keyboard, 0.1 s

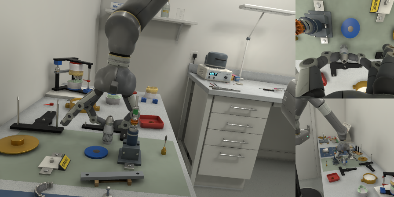R -77 269 640, -6 100 -1, -100 -6 -2, 19, tips 0 -24 157, 30 114 165, 0 18 159, -30 113 166. Camera 1181, 4 26 96, 99 -13 0

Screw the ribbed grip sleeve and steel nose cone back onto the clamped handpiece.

> x15 index 0 -2 1 ring 0 -3 1
